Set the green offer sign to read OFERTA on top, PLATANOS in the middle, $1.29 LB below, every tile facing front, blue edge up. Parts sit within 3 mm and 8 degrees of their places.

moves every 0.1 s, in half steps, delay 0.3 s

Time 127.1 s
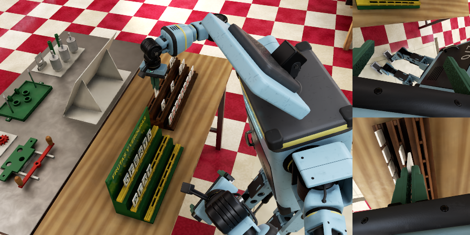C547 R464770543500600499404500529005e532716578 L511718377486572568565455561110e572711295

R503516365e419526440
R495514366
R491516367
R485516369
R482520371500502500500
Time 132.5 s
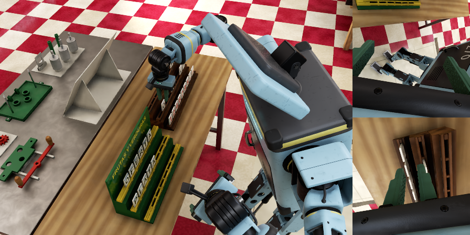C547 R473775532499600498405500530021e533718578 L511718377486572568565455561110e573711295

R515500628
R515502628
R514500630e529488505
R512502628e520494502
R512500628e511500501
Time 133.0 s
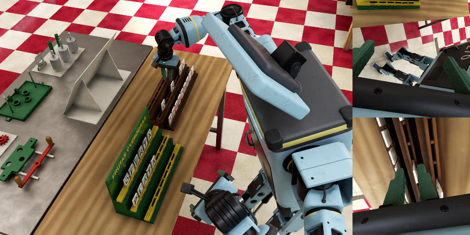C547 R476775567499600498405500530021e550709584 L511718377486572568565455561110e573711295

R516502626503498500500
R514500624
R514504617
R510508599
R507514576
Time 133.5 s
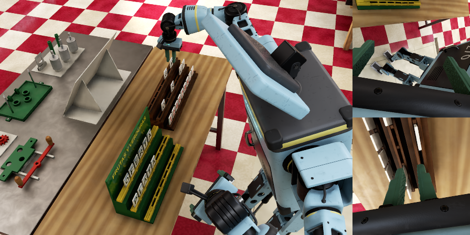C547 R479775598499600498405499530021e554707584 L511718377486572568565455561110e572711295

R503516549
R503516526502500499500
R500510510
hold
hold
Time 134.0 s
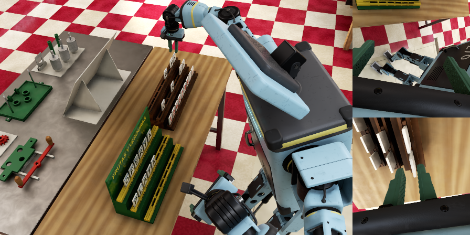C547 R481778622498600498405499530021e548711583 L511718377486572568565455561110e572711295

hold
R499512498
R497524500
R497530500
R498528501
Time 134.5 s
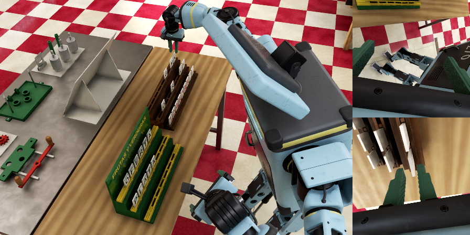C547 R481779623499600499405499530021e546712583 L511718377486572568565455561110e572711295

R500520500
R502512499500500500480
hold
hold
hold
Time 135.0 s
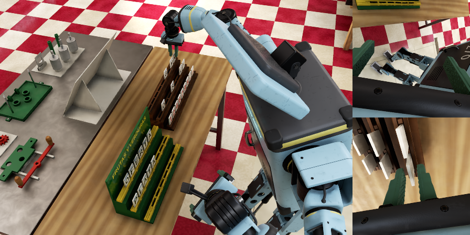C547 R481786623499600499405499530021e545713583 L511718377486572568565455561110e572711295

R499496498
R499478498
R500454500
R500422500
R499398496
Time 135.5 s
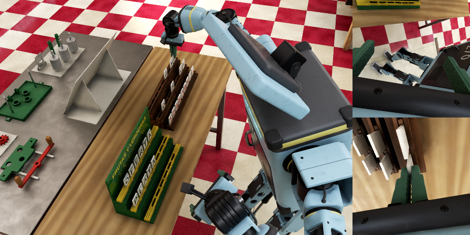C547 R481786622499600499405499530005e545713583 L511718377486572568565455561110e572711295

R495388478
R494398454
R490438416
R487482385e532490505
R486510370e525494503
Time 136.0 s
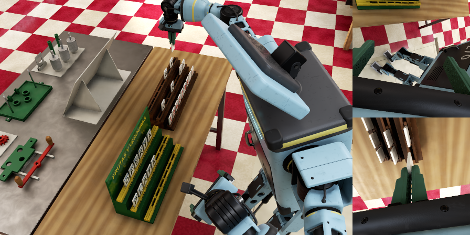C547 R480762620499600499405499530005e549709584 L511718377486572568565455561110e572711295

R485520366e514500502
R485524366497502500500
R485526366
R487526368
R487524368
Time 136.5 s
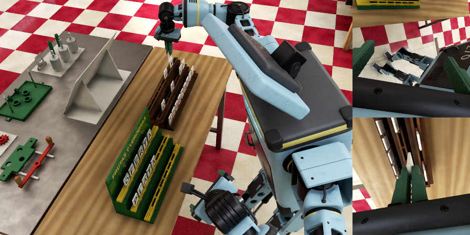C547 R478759588499600500405499530005e555706584 L511718377486572568565455561110e572711295

R485524366
R485522366
R487522368
R488522369
R485522369e418532468
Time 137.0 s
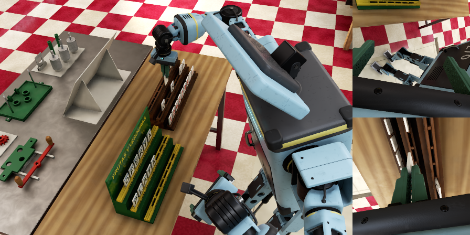C547 R474765553499600499405500530005e548709583 L511718377486572568565455561110e572711295

R485522369
R485520369
R488524369
R488524369
R487524368
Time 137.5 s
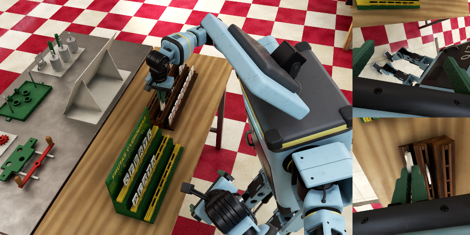C547 R471770518500600499405500530005e527718576 L511718377486572568565455561110e572711295

R486524370498502501500
R487528378
R490536398e449524423
R493540424
R495538455
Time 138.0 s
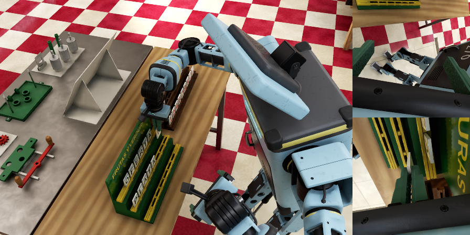C547 R468777483500600498405500531005e504729556 L511718377486572568565455561110e572711295

R499534480
R498518494
hold
hold
hold
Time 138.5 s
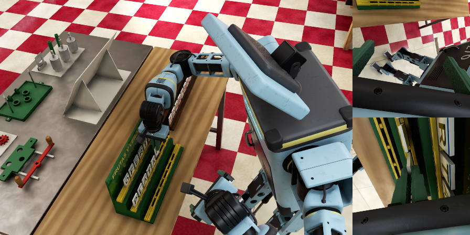C547 R467786469500600498405500531005e496735541 L511718377486572568565455561110e572711295

hold
R501500502
hold
R501500502
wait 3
R500502500500498500500
R499506498503498500500
R499510498
R500512500
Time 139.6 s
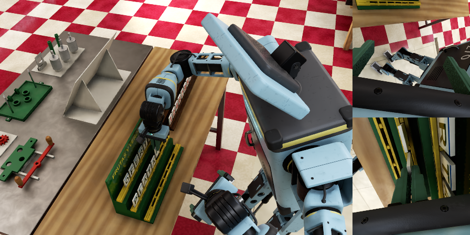C547 R467786469499600498405500531005e496735542 L511718377486572568565455561110e572711295

R500512500
R500512500
R500512500
R500512500
R500512500
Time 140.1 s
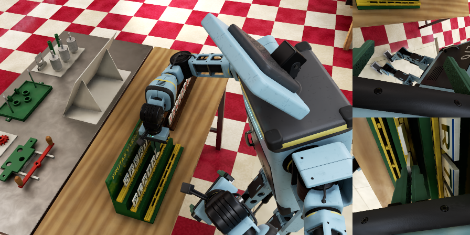C547 R467789469499600499405500531005e496736541 L511718377486572568565455561110e572711295

R500510500
R500506500
hold
hold
R500500500500500500510
